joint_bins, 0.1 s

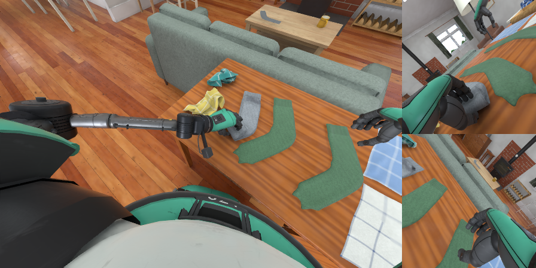R joints -20 61 28 124 55 -67 19, 431 -396 896, 0 0 -100, 100 -1 0, 44, tips 15 17 125, 21 76 125, 4 76 126, -13 77 121, -27 79 109. L joints 53 51 -87 121 2 -25 57, 406 -21 805, 26 -35 -90, -56 71 -43, 29, tips 15 -24 125, 21 -68 126, 4 -68 126, -13 -70 122, -28 -72 109. Torso joints 244. Base. Head 15 55. Camera 121 18 1277, 45 15 -88, 26 -97 -3

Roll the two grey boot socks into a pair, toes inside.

128 128 128 128 128 128 128 117 128 128 128 128 128 128 128 128 128 128 128 128 128 128 128 128 128 128 127 128 128 128 50 128 127 128 128 129 128 128 129 128 128 129 128 128 129 128 128 128 128 128 128 128
